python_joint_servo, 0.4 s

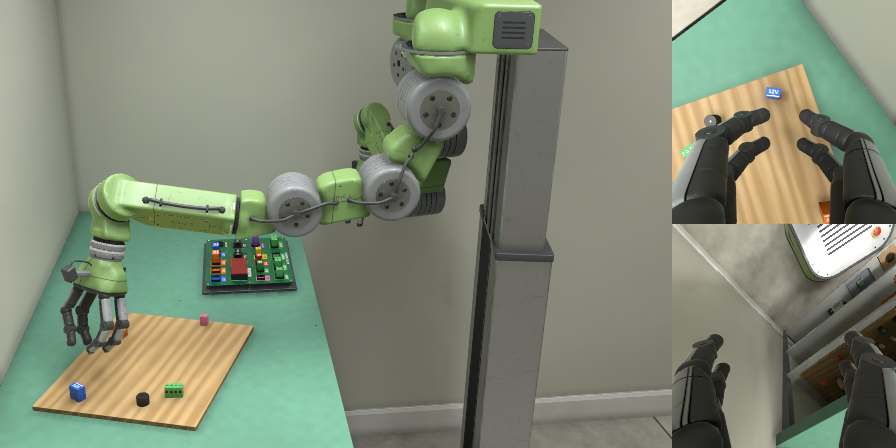R joints 66 -32 42 107 110 160 -17, 189 -438 44, 0 0 -100, 50 87 0, 126, tips 18 -74 147, 18 74 147, -18 74 147, -18 -74 147. L joints 10 26 43 31 130 105 -72, 664 374 90, 17 32 -93, 88 -47 0, 31, tips 18 24 147, 18 -23 146, -18 -24 147, -18 24 147. Torso joints 724. Base. Camera 182 1585 805, 4 -93 -37, -100 -5 2
right.servo_j([1.155, -0.562, 0.738, 1.866, 1.915, 2.794, -0.293])
right.gripper.move(0.126)
right.move_thumb(0.018, -0.074, 0.147)
right.move_index(0.018, 0.074, 0.147)
right.move_middle(-0.018, 0.074, 0.147)
right.move_ring(-0.018, -0.074, 0.147)
left.servo_j([0.175, 0.447, 0.744, 0.550, 2.275, 1.825, -1.250])
left.gripper.move(0.031)
left.move_thumb(0.018, 0.024, 0.147)
left.move_index(0.018, -0.023, 0.146)
left.move_middle(-0.018, -0.024, 0.147)
left.move_ring(-0.018, 0.024, 0.147)
torso.move(0.724)
base.move(0.000, 0.000, 0.000)

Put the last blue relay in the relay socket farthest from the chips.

right.servo_j([1.155, -0.559, 0.733, 1.867, 1.918, 2.790, -0.290])
left.servo_j([0.281, 0.575, 0.579, 0.470, 2.411, 1.555, -1.288])
left.move_middle(-0.018, -0.024, 0.146)
left.move_ring(-0.018, 0.024, 0.146)
